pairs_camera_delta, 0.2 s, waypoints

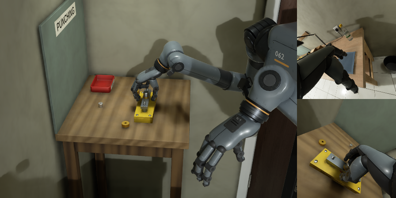R -12 -7 1536, -1 87 50, -99 -6 9, 44, tips 17 17 123, 26 77 124, 6 77 125, -13 41 67. L 164 151 873, 0 87 50, 90 -22 38, 96, tips 17 13 122, 29 -106 123, 6 -107 125, -18 -107 121. Base. Camera 822, 0 -87 -50

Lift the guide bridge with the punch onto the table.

R: position x=+0 y=+0 z=+0 rotation rx=+0.2 ry=+0.1 rz=-0.3 grip=-14 thumb thumb_x=+0 thumb_y=+7 thumb_z=+0 index index_x=+0 index_y=-8 index_z=+0 middle middle_x=+0 middle_y=-9 middle_z=+0 ring ring_x=+0 ring_y=+0 ring_z=-1 | L: position x=+0 y=+0 z=+0 | base forward=+0 left=+0 turn_left=+0.0
